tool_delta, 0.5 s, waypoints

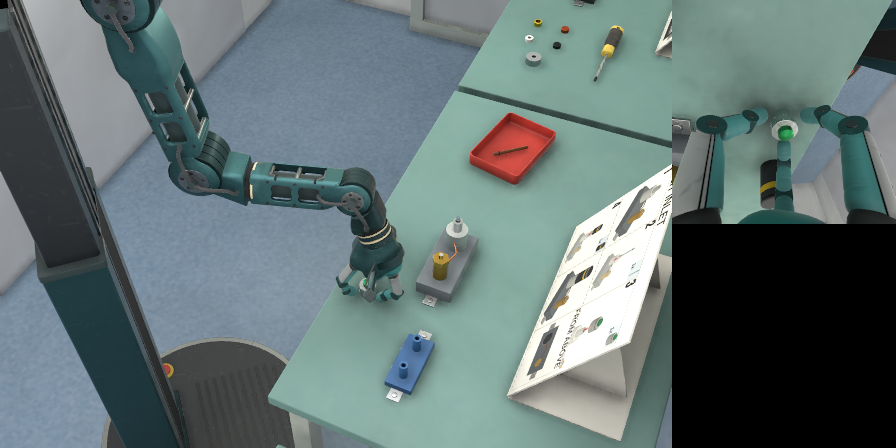R 1 1251 959, -15 98 13, -75 -20 63, 45, tips 0 -31 152, 27 15 152, -27 15 152. Base. Camera 1272, -4 75 67, 100 5 0

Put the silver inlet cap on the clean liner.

R500500500500500500486t500507500i493496500m507496500 B500500500
